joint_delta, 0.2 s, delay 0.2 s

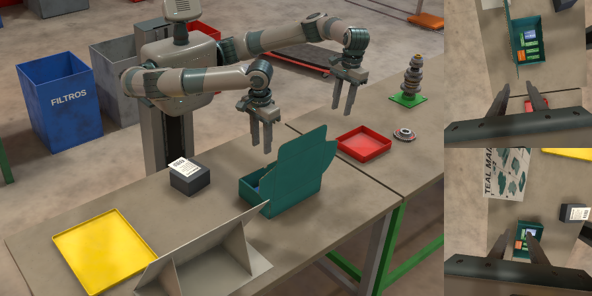R joints 116 17 -99 54 -65 101 -53, 731 -141 358, 0 9 -100, -100 -1 0, 45. L joints 118 26 -104 56 116 -100 -59, 729 234 357, 0 -9 -100, -100 0 0, 45. Torso joints 633. Base. Camera 1700 -1024 1266, -66 49 -57, 60 80 -1

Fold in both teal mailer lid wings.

R498503497508501494503500 L499503495507502507502500 T463 B500500500
